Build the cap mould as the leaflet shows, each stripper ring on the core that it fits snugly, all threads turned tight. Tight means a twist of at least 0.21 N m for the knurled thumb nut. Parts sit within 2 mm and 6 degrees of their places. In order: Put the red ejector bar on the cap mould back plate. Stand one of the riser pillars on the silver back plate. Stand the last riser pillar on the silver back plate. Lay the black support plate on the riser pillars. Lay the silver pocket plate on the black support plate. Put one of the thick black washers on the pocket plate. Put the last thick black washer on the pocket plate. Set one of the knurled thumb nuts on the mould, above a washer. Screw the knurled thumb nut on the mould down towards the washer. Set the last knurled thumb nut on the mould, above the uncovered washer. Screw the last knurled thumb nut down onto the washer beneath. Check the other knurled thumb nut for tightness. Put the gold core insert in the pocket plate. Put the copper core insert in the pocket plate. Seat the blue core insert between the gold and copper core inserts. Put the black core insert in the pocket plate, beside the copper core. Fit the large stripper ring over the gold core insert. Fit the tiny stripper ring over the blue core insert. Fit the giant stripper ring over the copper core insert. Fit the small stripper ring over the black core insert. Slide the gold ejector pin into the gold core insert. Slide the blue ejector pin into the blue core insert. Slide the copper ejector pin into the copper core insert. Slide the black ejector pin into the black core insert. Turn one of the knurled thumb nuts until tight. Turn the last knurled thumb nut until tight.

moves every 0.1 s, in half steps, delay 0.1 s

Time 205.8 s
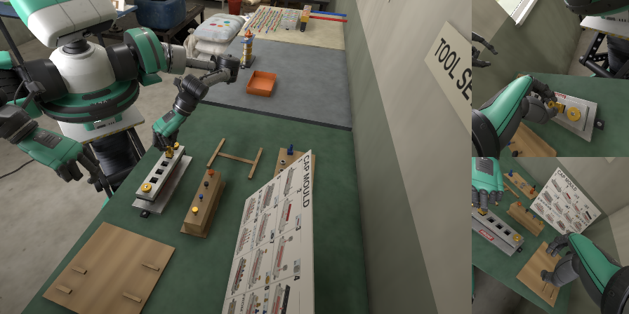C544 R416614354501600501599499486038t514520624i524574625m506574625r490540566l478539560e308579354 L452643413499600498586502551009t515466624i524444625m506441626r490457556l478458551e498616501

L501508502
L500508500
L500508500t499490497i498506498m501507497
hold
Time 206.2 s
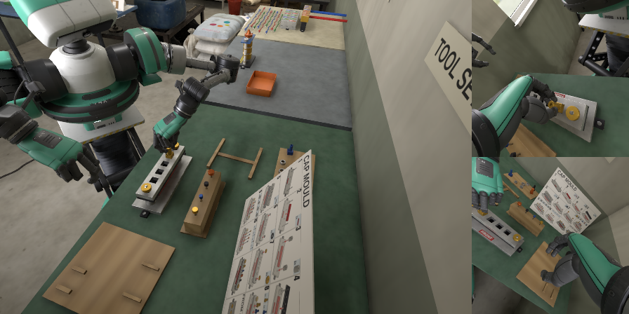C544 R416614354501600501599499486038t514520624i524574625m506574625r490540566l478539560e308579354 L452645413499600498586502551009t515466624i524444625m506441626r490457556l478458551e497616502

hold
hold
hold
hold
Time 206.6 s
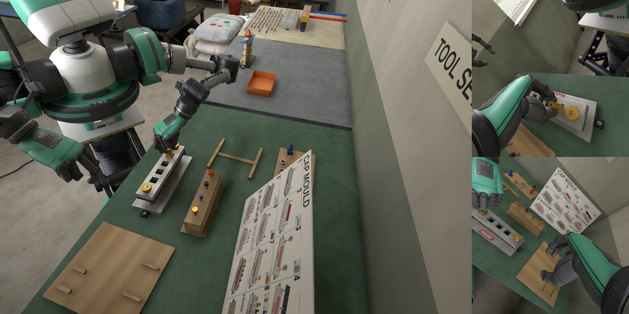C544 R416614354501600501599499486038t514520624i524574625m506574625r490540566l478539560e308579354 L452645413499600498586502551009t515467624i524444625m507441626r490457556l478458551e497616502

hold
L500500500
hold
hold
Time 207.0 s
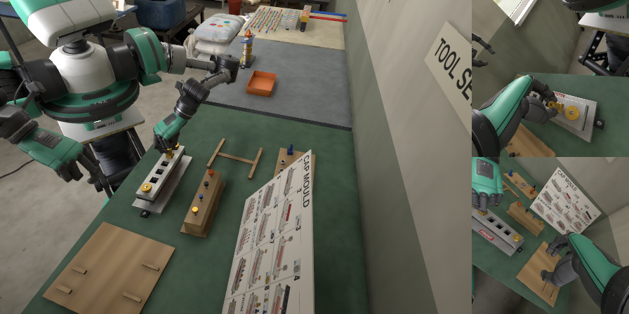C544 R416614354501600501599499486038t514520624i524574625m506574625r490540566l478539560e308579354 L452645413499600498586502551009t515467624i524444625m507441626r490457556l478458551e497616502

L500506500
L502512499
L503512501
L501508502
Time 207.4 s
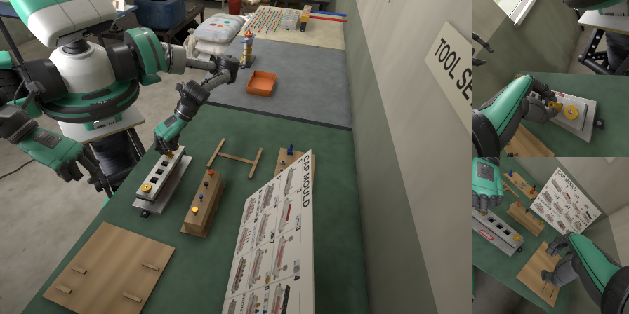C544 R416614354501600501599499486038t514520624i524574625m506574625r490540566l478539560e308579354 L452647413499600498586502551009t515467624i524444625m507441626r490457556l478458551e497616502

L500504500
hold
hold
Lt501489497m499507497
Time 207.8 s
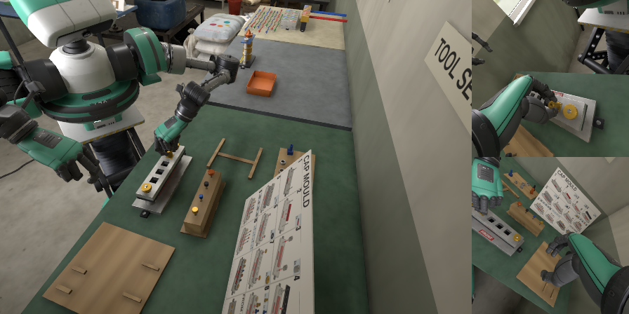C544 R416614354501600501599499486038t514520624i524574625m506574625r490540566l478539560e308579354 L452648413499600498586502551009t515467624i524444625m507441625r490457556l478458551e497616502

Lt501491497i499505498m499506497
Lt500496499i500502499m500502499
Lt500501500i500499500m501500500
Lt500501500m501498500
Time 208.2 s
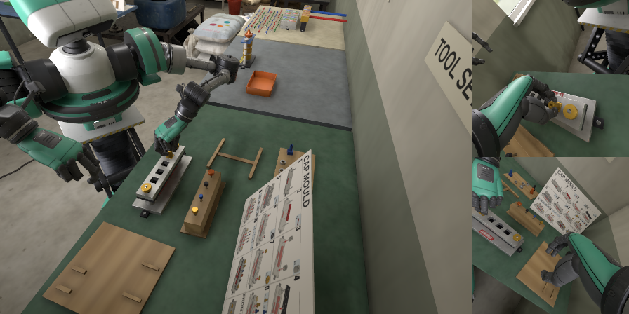C544 R416614354501600501599499486038t514520624i524574625m506574625r490540566l478539560e308579354 L452648413499600498586502551011t515468624i524443625m507440625r490457556l478458551e497616502

Lt500502500i499498500m500498500
Lt500502500i500498500m500498500
Lt500504500i500495500m500496500
Lt500504500i500491500m500495500r500501502l500500503
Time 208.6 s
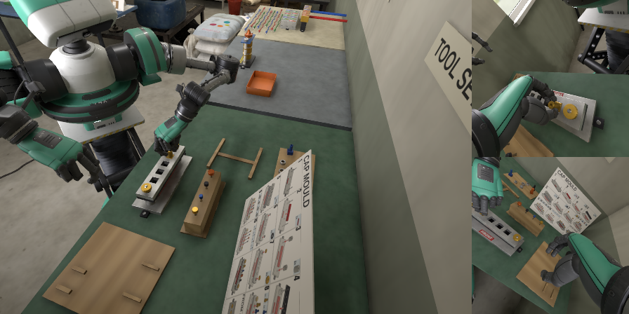C544 R416614354501600501599499486038t514520624i524574625m506574625r490540566l478539560e308579354 L452648413499600498586502551017t515470624i524440626m507437626r490457556l478458551e497617502

Lt500502500i500493500r500502506l500501504
Lt500501500i500496500m499498500r500501504l501502506
Lr501503504l501501503
L502484499r500502504l500501502
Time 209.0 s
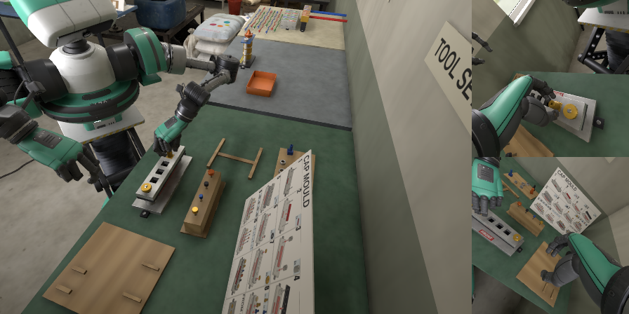C544 R416614354501600501599499486038t514520624i524574625m506574625r490540566l478539560e308579354 L452648413499600498586502551024t515473624i524433626m506433626r490459561l478460556e497617502

L507464496l500500502
L533460486500490500500r500500502
L567468474500480500500t500501500i500499500m500499500r500499502
L590484465500472500500t500504500i500496500m500496500l501500501
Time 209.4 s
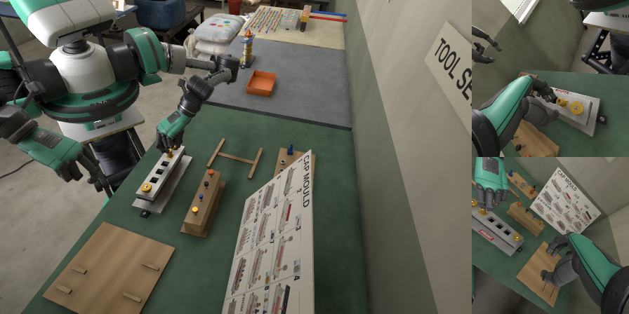C544 R416614354501600501599499486038t514520624i524574625m506574625r490540566l478539560e308579354 L460641410499600498582502557025t515473624i524433626m506433626r490461564l478460558e498615501

L600500462500470500500
L604508467502468499500e501494497
L607510472502468499500l500501501e502492499
L608512479499468498500
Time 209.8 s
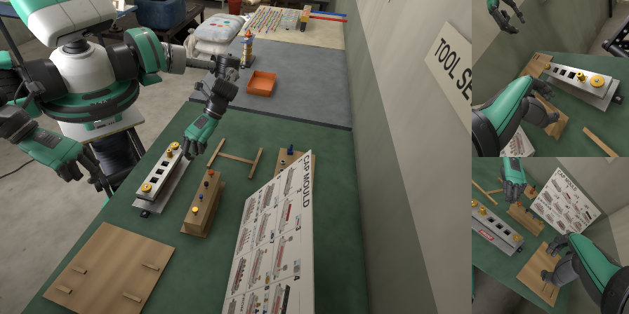C544 R416614354501600500599499486038t514520624i524574625m506574625r490540566l478539560e307579354 L482641403499600498567502574032t515477624i524429626m506430626r490460566l479460559e498614500

L608514485501466497500
L610514488501466497500
L607514492500468500500
L608514494500466500500
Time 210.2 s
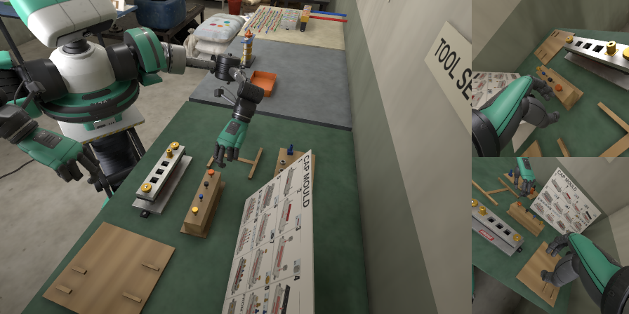C544 R416614354501600501599499486038t514520624i524574625m506574625r490540566l478539560e308579354 L506644401499600499546502589032t515477624i524429626m506429626r490460566l479461560e498614500

L610512493501464497500
L608510489501462497500
L608508485501460497500
L608504479499456498500
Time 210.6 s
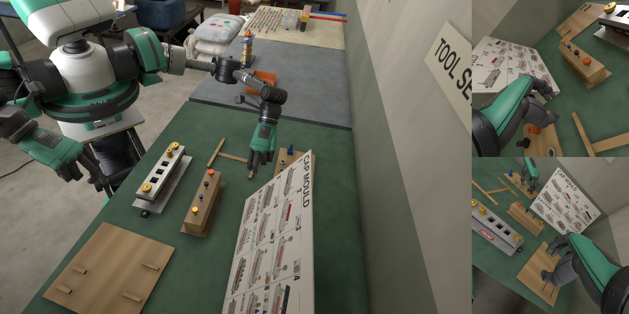C544 R416614354501600500599499486038t514520624i524574625m506574625r490540566l478539560e307579354 L530647399499600499520501598032t515477624i524429626m506429626r490460566l479461560e499615494

L606500475499452498500
L597506475501454497500
L583514475501460497500e503492452
L557518481501472497500
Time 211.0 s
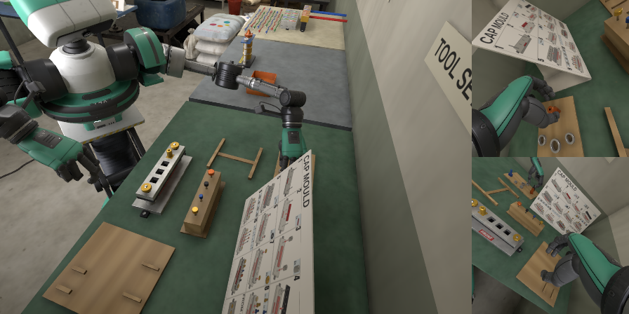C544 R416614354501600500599499486038t514520624i524574625m506574625r490540566l478539560e308579354 L551649394499600499487501599032t515477624i524429626m506429626r490460566l479461560e500615483

L529520490499484498500
L510516497
L503508501
L500502500
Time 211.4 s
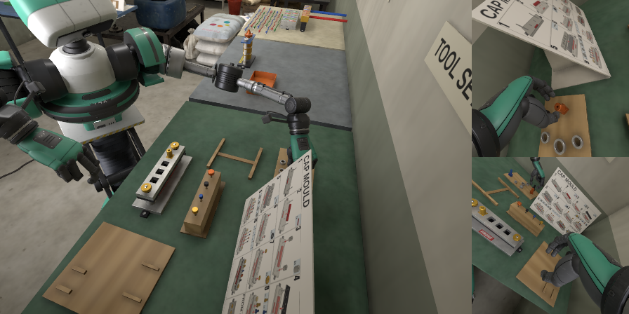C544 R416614354501600500599499486038t514520624i524574625m506574625r490540566l478539560e308579354 L555652393499600499479501598032t515477624i524429626m506429626r490460566l479461560e500615481

hold
hold
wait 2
L500516500502500499500
L500530500
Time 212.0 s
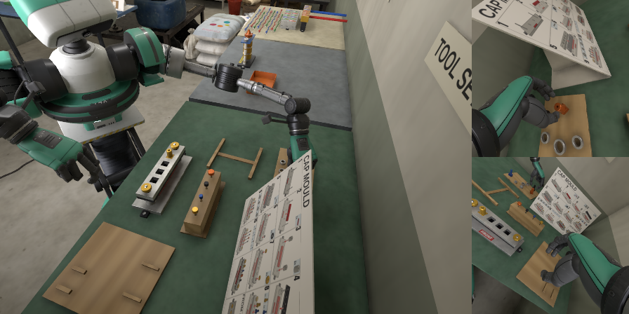C544 R416614354501600501599499486038t514520624i524574625m506574625r490540566l478539560e308579354 L555652393500600499480501598032t515477624i524429626m506429626r490460566l479461560e500616481

L500534500
L500528500
L500516500
hold
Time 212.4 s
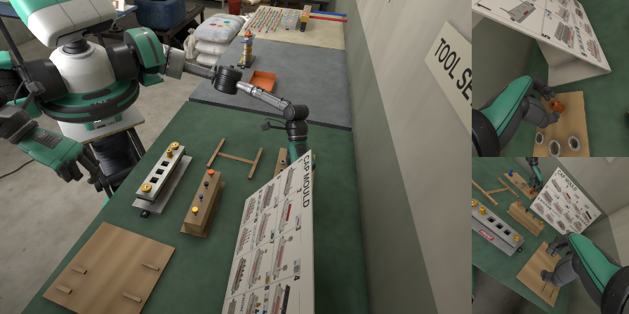C544 R416614354501600501599499486038t514520624i524574625m506574625r490540566l478539560e308579354 L555659393500600500480500598032t515477624i524429626m506429626r490460566l479461560e499618481

hold
Lt500497500i500504500m500503500
Lt500494500i500506500m500506500
hold
Lt500495500i500506500m500506500
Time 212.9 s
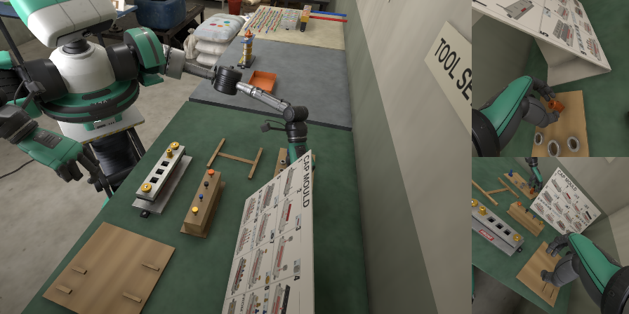C544 R416614354501600501599499486038t514520624i524574625m506574625r490540566l478539560e308579354 L555659393500600500480500598025t515473624i524434626m506433626r490460566l479461560e499618481

Lt500496500i500506500m500506500
Lt500496500i500506500m500506500
Lt500496500i500506500m500506500
Lt500498499i500502499m500502499
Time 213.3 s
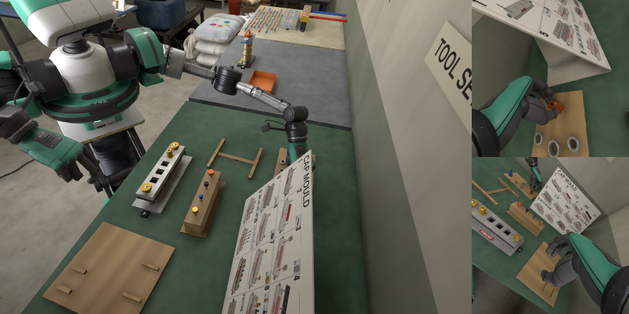C544 R416614354501600501599499486038t514520624i524574625m506574625r490540566l478539560e308579354 L555659393500600500480500598015t515470625i524439626m506439626r490460566l479461560e499618481

Lt501493498i499503499m500503498r500500499l500500499
Lt501488496i499504498m500504497r500500497l501500497
Lt501487496i499505498m500505497
Li499506498m500506498r500500497l501499497
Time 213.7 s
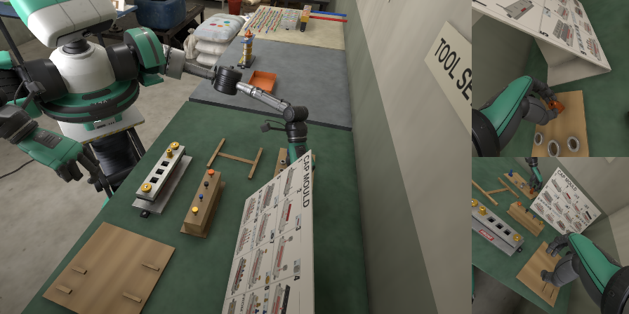C544 R416614354501600501599499486038t514520624i524574625m506574625r490540566l478539560e308579354 L555660393500600500480500598013t515469624i524440626m506440625r490460564l479461558e499618481

Lr500500497l501499497
hold
Lr500500497l500500498
L500496500r500499497l500500498
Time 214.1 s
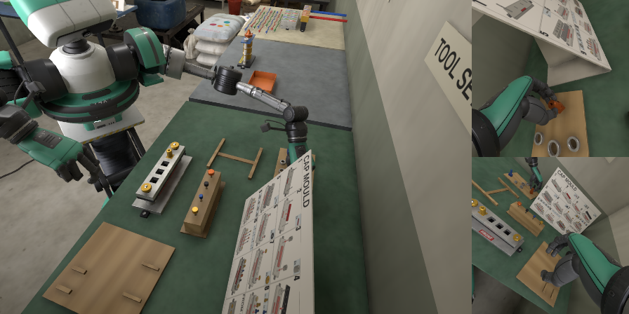C544 R416614354501600501599499486038t514520624i524574625m506574625r490540566l478539560e308579354 L555659393500600500480500598013t515468624i524440625m507440626r490460561l479460555e499618481

L498476501
L496448500r500499498l500499498
L481422503500502500500
L463408507500506500500
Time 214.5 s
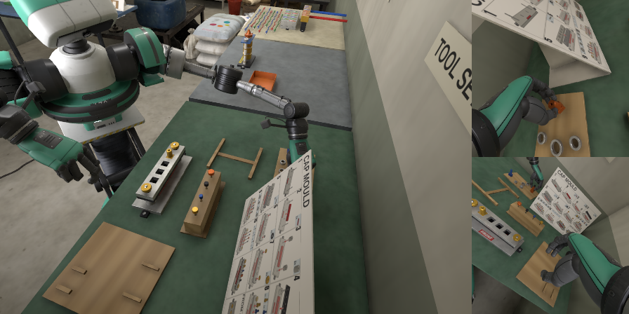C544 R416614354501600501599499486038t514520624i524574625m506574625r490540566l478539560e308579354 L554652393500600499480500598013t515468624i524440626m507440626r490459558l479459552e500615482

L436422511501510502500t502489497m499507497r499499499l500499499
L414444515501512502500
L399470516501514502500e498488559
L393488517499518503500m500506497r500498499
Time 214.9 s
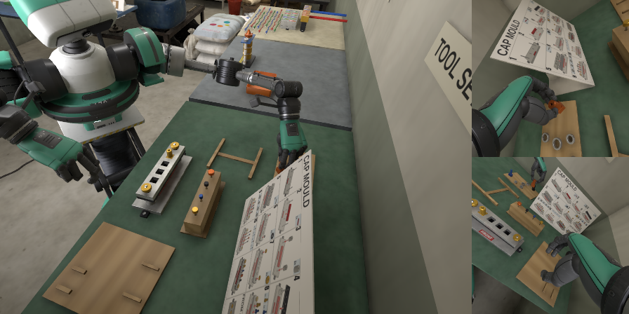C544 R416614354501600501599499486038t514520624i524574625m506574625r490540566l478539560e308579354 L539637395500600500487500599013t515468624i524440626m506440626r490459557l478458551e500612492

L389498514499520503500
L389498510499522503500
L389498505499526503500
L388498504501530502500
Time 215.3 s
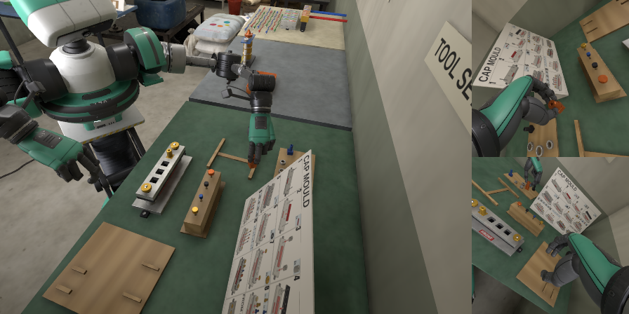C544 R416614354501600501599499486038t514520624i524574625m506574625r490540566l478539560e308579354 L515637398500600499502501600013t516468624i524440626m506440625r490457556l478458551e499611501

L388496499501532502500
L389494496499534503500
L388494495499534503500
L388494495501532502500
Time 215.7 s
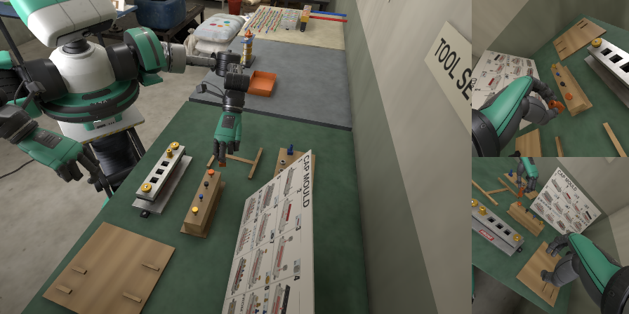C544 R416614354501600501599499486038t514520624i524574625m506574625r490540566l478539560e308579354 L491636397500600499526501596013t516468624i524440626m506440625r490457556l478458551e499612499

L388494495501528502500e505508469
L390494494499526503500e504508467
L389496496499520503500
L393500499501516502500t500488497
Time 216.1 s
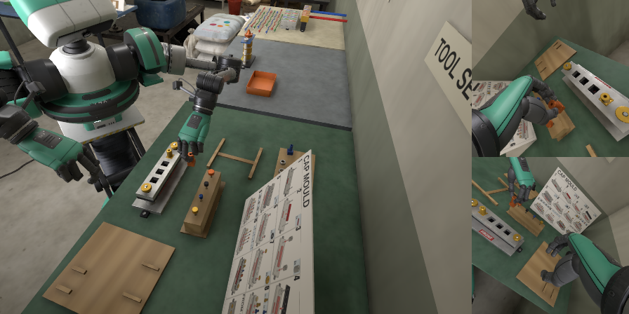C544 R416614354501600501599499486038t514520624i524574625m506574625r490540566l478539560e308579354 L467635396499600500546501589013t516468624i524440626m506440625r490457556l478458551e499614492

L404510500501512502500
L420520499501510502500
L451526500
L479524499498502501500
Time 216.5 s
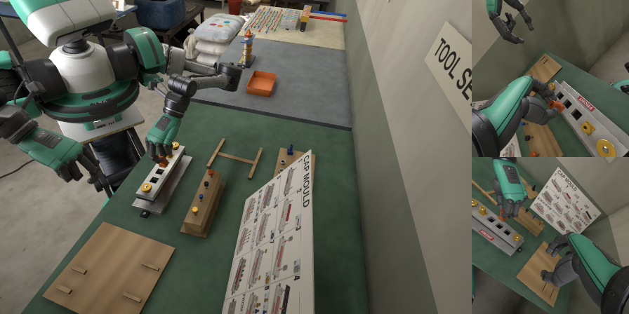C544 R416614354501600501599499486038t514520624i524574625m506574625r490540566l478539560e308579354 L448638395498600501553500585013t515468624i524440625m506440625r490457556l478458551e499619484

L496516500
L500506500
L500502500
hold
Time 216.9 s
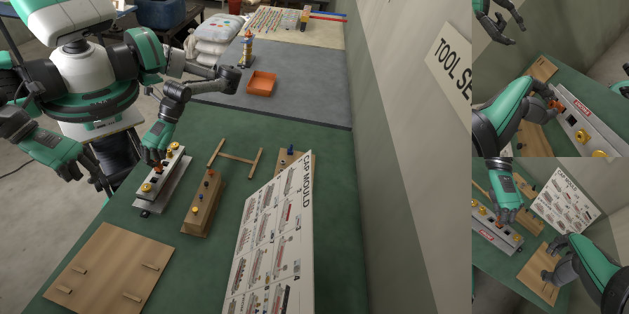C544 R416614354501600501599499486038t514520624i524574625m506574625r490540566l478539560e308579354 L447641395498600500553501585013t515468624i524440625m506440625r490457556l478458551e499620485

hold
hold
hold
L501504502502502499500
L500510500
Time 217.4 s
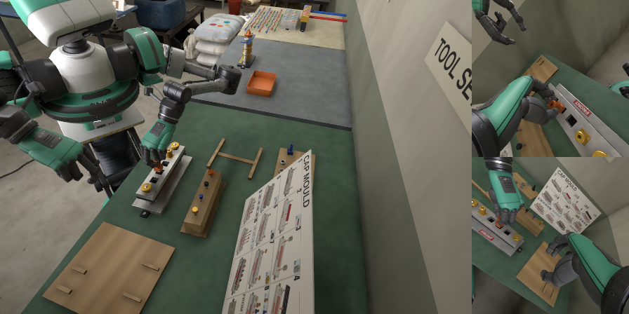C544 R416614354501600501599499486038t514520624i524574625m506574625r490540566l478539560e308579354 L447642395498600500554501584013t515468624i524440625m506440625r490457556l478458551e499620485

L500512500502502499500
L500510500
L500508500
L500508500
